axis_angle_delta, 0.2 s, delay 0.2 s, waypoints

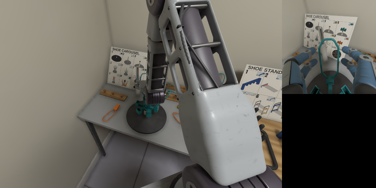R 850 -67 187, 90 -17 -41, -19 -98 -2, 69, tips 18 -42 146, 18 42 146, -18 42 146, -18 -42 146. Base. Head -19 44. Camera 252 163 698, 68 -23 -69, -32 -95 0

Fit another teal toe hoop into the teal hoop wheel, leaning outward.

position: -2.3 -1.2 2.7; rotation: 0.20 -0.11 0.97 0.8; gripper: 4.1; thumb: 0.0 1.6 -0.2; index: 0.0 -2.2 -0.4; middle: 0.0 -2.1 -0.4; ring: 0.0 2.1 -0.4
base: 0.0 0.0 0.0
head: -0.4 0.0
